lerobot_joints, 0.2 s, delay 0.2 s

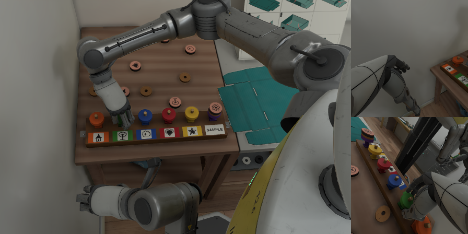R joints 55 44 -66 88 106 -89 -103, 543 -193 847, 0 0 -100, -89 46 0, 48, tips 13 19 134, 26 83 135, 6 83 135, -11 44 71. L joints 2 7 -57 134 -34 -105 80, 409 46 926, 19 -29 -94, -86 -51 -2, 104, tips 9 10 133, 25 -112 135, 6 -113 135, -11 -113 131. Torso joints 792. Base. Camera 202 209 1718, 19 -48 -86, -88 -47 7
{"right_j1.pos": 55.4, "right_j2.pos": 44.0, "right_j3.pos": -65.5, "right_j4.pos": 88.4, "right_j5.pos": 105.9, "right_j6.pos": -89.0, "right_j7.pos": -102.8, "right_grip.pos": 47, "right_thumb_x.pos": 13.3, "right_thumb_y.pos": 18.6, "right_thumb_z.pos": 134.1, "right_index_x.pos": 25.8, "right_index_y.pos": 83.2, "right_index_z.pos": 135.4, "right_middle_x.pos": 6.3, "right_middle_y.pos": 83.3, "right_middle_z.pos": 135.3, "right_ring_x.pos": -10.9, "right_ring_y.pos": 43.6, "right_ring_z.pos": 71.2, "left_j1.pos": 1.6, "left_j2.pos": 7.0, "left_j3.pos": -56.6, "left_j4.pos": 133.6, "left_j5.pos": -33.8, "left_j6.pos": -104.8, "left_j7.pos": 79.6, "left_grip.pos": 100, "left_thumb_x.pos": 8.8, "left_thumb_y.pos": 9.9, "left_thumb_z.pos": 133.1, "left_index_x.pos": 24.9, "left_index_y.pos": -112.4, "left_index_z.pos": 134.9, "left_middle_x.pos": 6.5, "left_middle_y.pos": -112.6, "left_middle_z.pos": 135.3, "left_ring_x.pos": -11.4, "left_ring_y.pos": -113.3, "left_ring_z.pos": 131.3, "t1.pos": 791.5, "forward.pos": 0.0, "left.pos": 0.0, "turn_left.pos": 0.0}

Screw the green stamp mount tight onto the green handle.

{"right_j1.pos": 55.7, "right_j2.pos": 44.6, "right_j3.pos": -66.3, "right_j4.pos": 88.6, "right_j5.pos": 106.6, "right_j6.pos": -87.3, "right_j7.pos": -101.2, "right_grip.pos": 35, "right_thumb_x.pos": 14.5, "right_thumb_y.pos": 24.8, "right_thumb_z.pos": 134.1, "right_index_x.pos": 25.8, "right_index_y.pos": 76.8, "right_index_z.pos": 135.4, "right_middle_x.pos": 7.1, "right_middle_y.pos": 76.8, "right_middle_z.pos": 135.3, "right_ring_x.pos": -10.9, "right_ring_y.pos": 43.6, "right_ring_z.pos": 70.9, "left_j1.pos": 1.6, "left_j2.pos": 7.0, "left_j3.pos": -56.6, "left_j4.pos": 133.6, "left_j5.pos": -33.8, "left_j6.pos": -104.7, "left_j7.pos": 79.7, "left_grip.pos": 100, "left_thumb_x.pos": 8.8, "left_thumb_y.pos": 9.9, "left_thumb_z.pos": 133.1, "left_index_x.pos": 24.9, "left_index_y.pos": -112.5, "left_index_z.pos": 134.8, "left_middle_x.pos": 6.5, "left_middle_y.pos": -112.5, "left_middle_z.pos": 135.3, "left_ring_x.pos": -11.4, "left_ring_y.pos": -113.3, "left_ring_z.pos": 131.3, "t1.pos": 792.1, "forward.pos": 0.0, "left.pos": 0.0, "turn_left.pos": 0.0}
